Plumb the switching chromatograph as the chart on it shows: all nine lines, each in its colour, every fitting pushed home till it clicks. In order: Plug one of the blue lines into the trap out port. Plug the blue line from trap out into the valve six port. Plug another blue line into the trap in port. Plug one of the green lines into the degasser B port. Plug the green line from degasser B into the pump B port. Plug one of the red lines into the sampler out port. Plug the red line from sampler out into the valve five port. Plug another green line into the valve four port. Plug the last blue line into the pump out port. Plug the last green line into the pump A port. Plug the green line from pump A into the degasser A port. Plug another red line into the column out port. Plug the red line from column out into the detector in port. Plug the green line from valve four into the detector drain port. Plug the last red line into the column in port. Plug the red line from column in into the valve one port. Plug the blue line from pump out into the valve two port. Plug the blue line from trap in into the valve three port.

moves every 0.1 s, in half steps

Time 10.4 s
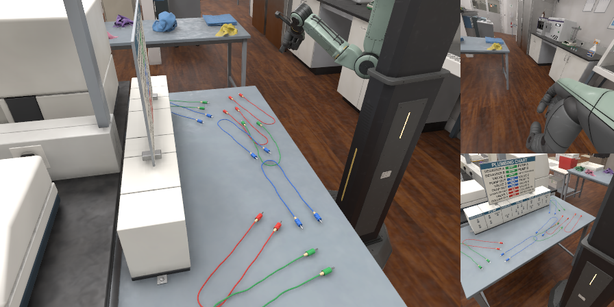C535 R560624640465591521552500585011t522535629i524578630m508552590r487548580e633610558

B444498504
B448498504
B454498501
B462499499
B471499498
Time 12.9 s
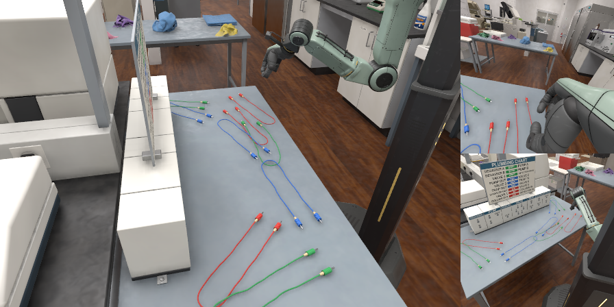C535 R526623559460591500500500600011t522535629i524578630m508552590r487548580e631610528

B506499571
B506499571
B507499572
B507499572
B507499573
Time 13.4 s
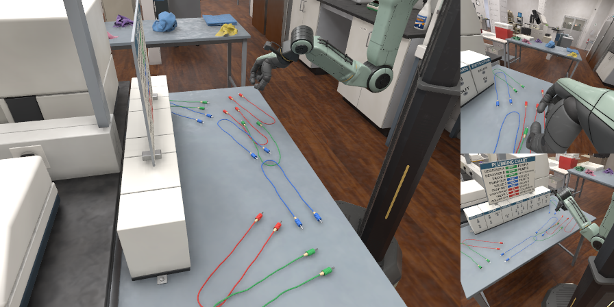C535 R516624529461591489474500596011t522535629i524578630m508552590r487548580e626610526

B507499572
B507499571
B506499569
B506499567
B506499564
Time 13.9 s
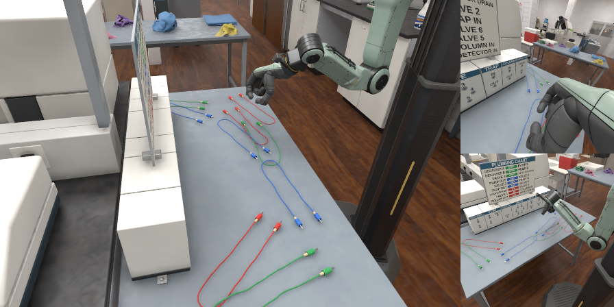C535 R514623498465591480450500587011t522535629i524578630m508552590r487548580e621610523

B506499561
B506499557
B506499554
B505498551
B505498546
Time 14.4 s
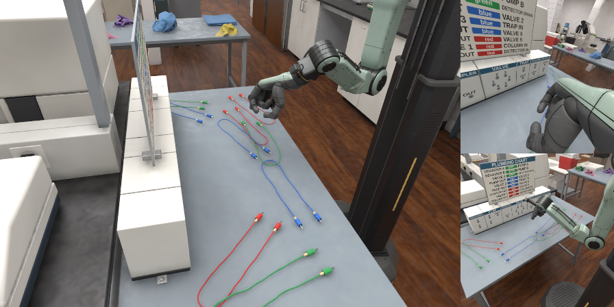C535 R518624473470591473434500575011t522535629i524578630m508552590r487548580e618610519

B505498540
B504498536
B504498532
B503498526
R500500502 B503498521
